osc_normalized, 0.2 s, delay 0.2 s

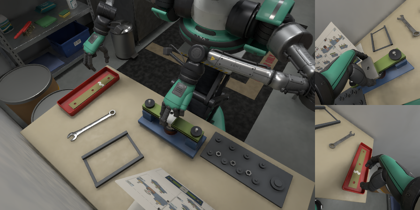R 402 -339 953, -1 1 -100, 98 -20 -1, 54, tips 15 12 125, 24 81 125, 7 81 125, -10 40 66, -22 39 60. L 442 76 974, -1 0 -100, -100 3 1, 76, tips 15 -4 125, 24 -97 127, 6 -94 125, -10 -43 56, -22 -41 51. Base. Camera 772 282 1542, -46 -38 -80, -60 80 -3

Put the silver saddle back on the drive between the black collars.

[0.000, 0.000, 0.000, 0.000, 0.000, 0.000, -0.12, 0.000, 0.000, 0.000, 0.000, 0.000, 0.000, 0.000, 0.000, 0.000, 0.000, 0.000, 0.000, 0.000, 0.000, 0.000, 0.004, 0.006, -0.025, 0.000, 0.000, 0.000, -0.28, 0.000, 0.000, 0.000, 0.000, 0.000, 0.000, 0.000, 0.000, 0.000, 0.000, 0.000, 0.000, 0.000, 0.000, 0.000, 0.000, 0.000, 0.000]
